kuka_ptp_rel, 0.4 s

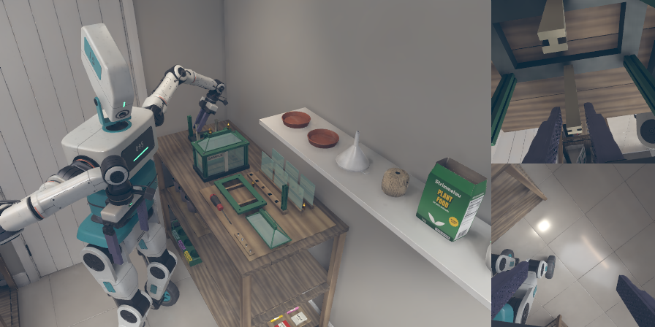R joints 159 73 -130 119 -62 105 -137, 320 -349 342, 0 0 -100, 0 -100 0, 128. L joints 25 107 -80 56 -49 91 -14, 38 690 130, -36 -39 -85, 73 -68 0, 33. Torso joints 395. Base. Camera 888 -999 1159, -26 79 -56, 95 32 0

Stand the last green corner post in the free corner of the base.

L: PTP_REL {A1 -1.50, A2 -0.42, A3 8.34, A4 -6.01, A5 -3.88, A6 7.25, A7 -0.73}
